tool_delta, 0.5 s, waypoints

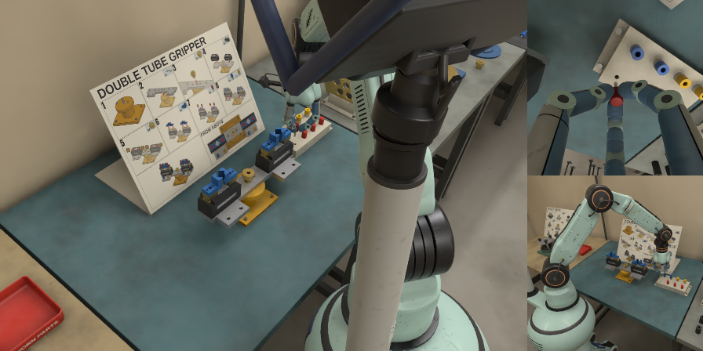R 147 800 1032, 0 100 0, 62 0 78, 8, tips 0 -10 146, 11 6 146, -11 7 146. Base. Camera 889, 6 69 72, 100 -8 0

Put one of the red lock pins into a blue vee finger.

R523407350500499500492t500512493i482490489m517490489 B500500500
